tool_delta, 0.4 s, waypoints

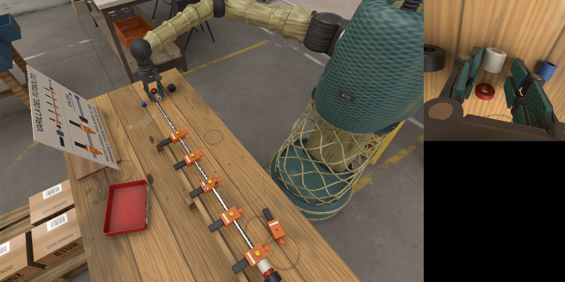R -308 707 843, 1 100 0, -86 1 -51, 44. Base. Camera 734, -4 79 61, 100 4 0

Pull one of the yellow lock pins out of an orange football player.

R523492450494507506492 B500500500
